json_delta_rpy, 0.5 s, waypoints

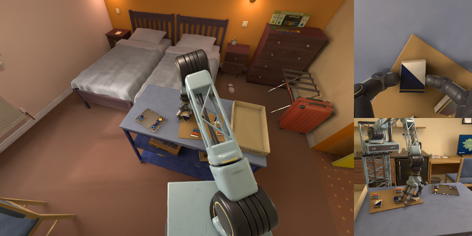R 787 96 861, 1 -4 -100, 36 -93 4, 48, tips 0 -37 159, 30 125 157, 0 34 160, -30 125 157. Base. Camera 16 201 1801, 63 -2 -78, -3 -100 0

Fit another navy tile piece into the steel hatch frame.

{"arm": {"position": {"x": 0.1, "y": 0.7, "z": 0.3}, "rotation": {"roll": -0.3, "pitch": -0.2, "yaw": 0.2}, "grip": 0.19, "thumb": {"thumb_x": 0.0, "thumb_y": 9.0, "thumb_z": -2.9}, "index": {"index_x": 0.0, "index_y": -7.0, "index_z": 6.0}, "middle": {"middle_x": 0.0, "middle_y": -17.0, "middle_z": -5.6}, "ring": {"ring_x": 0.0, "ring_y": -7.6, "ring_z": 6.6}}, "base": {"forward": -0.2, "left": 0.0, "turn_left": 0.0}}
